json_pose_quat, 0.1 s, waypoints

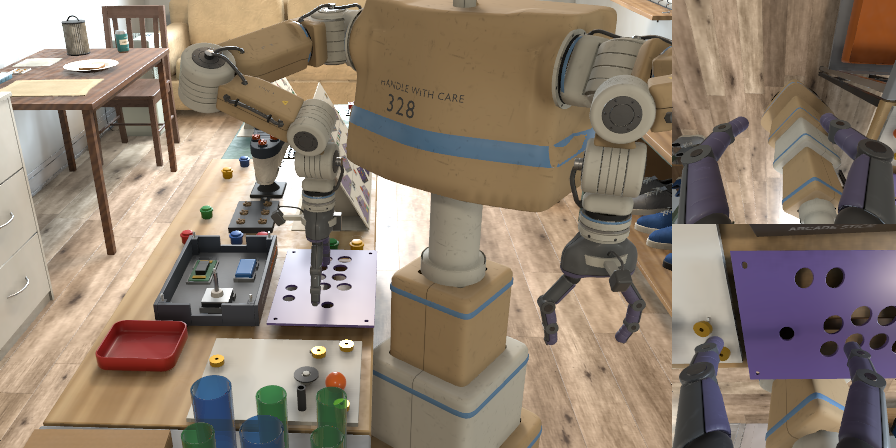R 216 -156 93, 0 0 -100, -83 -56 0, 126, tips 0 -74 146, 0 74 147. L 262 364 212, 0 0 -100, 67 -75 0, 78, tips 0 48 146, 0 -47 147. Base. Camera 1067 628 749, -68 -60 -43, -65 76 -2
{"right": {"position": [0.216, -0.156, 0.093], "rotation": [0.002, 0.882, -0.471, -0.001], "gripper": 0.126, "thumb": [0.000, -0.074, 0.146], "index": [0.000, 0.074, 0.147]}, "left": {"position": [0.262, 0.364, 0.212], "rotation": [0.001, -0.934, -0.357, -0.001], "gripper": 0.078, "thumb": [0.000, 0.048, 0.146], "index": [0.000, -0.047, 0.147]}, "base": [0.000, 0.000, 0.000]}

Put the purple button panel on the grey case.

{"right": {"position": [0.215, -0.153, 0.080], "rotation": [-0.001, 0.892, -0.453, 0.000]}, "left": {"position": [0.262, 0.363, 0.212], "rotation": [0.000, -0.936, -0.351, 0.001], "index": [0.000, -0.048, 0.147]}, "base": [0.000, 0.000, 0.001]}
